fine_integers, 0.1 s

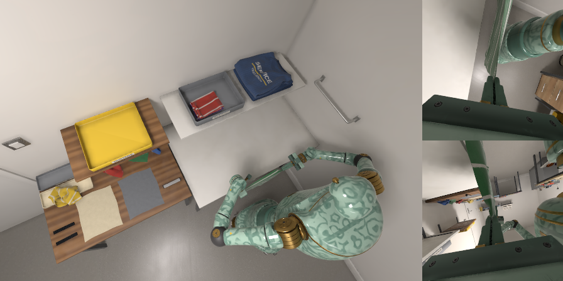R 305 -105 962, -1 97 -23, -100 -1 0, 2. L 301 236 960, -17 -19 -97, -99 -1 17, 2. Base. Camera 210 603 2344, 32 -24 -92, -45 -89 7
30509,-10476,96220,-13939,13724,10943,192,30065,23580,95987,20672,-20156,193,195,0,0,0

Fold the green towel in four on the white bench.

30511,-10500,96225,-13936,13729,10938,293,30061,23597,95991,20664,-20162,178,245,761,57,0
